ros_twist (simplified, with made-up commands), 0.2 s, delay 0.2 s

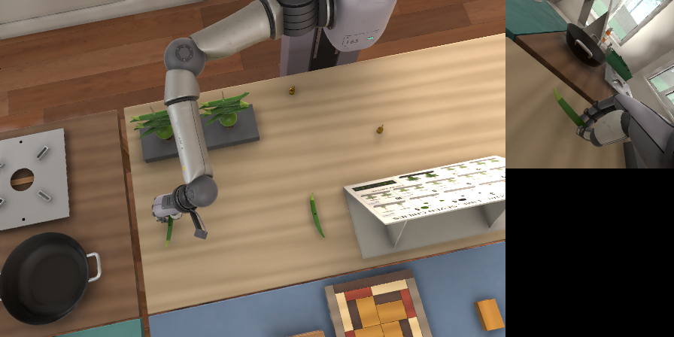R 441 -554 45, 5 -6 -100, -20 -98 5, 6, tips 13 29 104, 20 48 105, 5 48 105, -9 34 48. Base. Camera 699 -352 1109, -31 3 -95, 19 98 -3

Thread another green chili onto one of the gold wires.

twist: {linear: {x: -0.114, y: -0.008, z: 0.111}, angular: {x: -0.02, y: 0.00, z: 1.18}}
gripper: {position: 0.000}
thumb: {thumb_x: 0.000, thumb_y: 0.000, thumb_z: 0.000}
index: {index_x: 0.000, index_y: 0.000, index_z: 0.000}
middle: {middle_x: 0.000, middle_y: 0.000, middle_z: 0.000}
ring: {ring_x: 0.000, ring_y: 0.000, ring_z: 0.000}
cmd_vel: {linear: {x: 0.000, y: 0.000}, angular: {z: 0.00}}
